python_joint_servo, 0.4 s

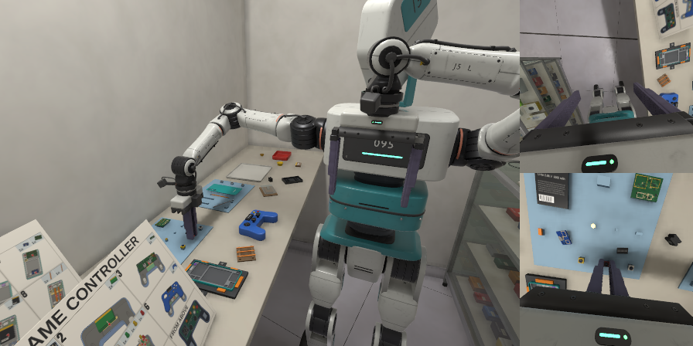R joints 71 106 -93 104 -90 68 -99, 265 -575 26, 0 0 -100, -99 -11 0, 13. L joints 125 10 -89 87 124 -98 80, 373 -15 348, 0 0 -100, 0 -100 0, 128. Torso joints 404. Base. Camera 936 4 611, -84 -39 -38, -41 91 -1
right.servo_j([1.233, 1.847, -1.625, 1.812, -1.570, 1.180, -1.723])
right.gripper.move(0.013)
left.servo_j([2.179, 0.166, -1.561, 1.513, 2.168, -1.706, 1.391])
left.gripper.move(0.128)
torso.move(0.404)
base.move(0.000, 0.000, 0.000)

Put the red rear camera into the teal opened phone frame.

right.servo_j([1.237, 1.858, -1.599, 1.823, -1.565, 1.209, -1.723])
right.gripper.move(0.010)
left.servo_j([2.180, 0.167, -1.561, 1.514, 2.168, -1.706, 1.392])
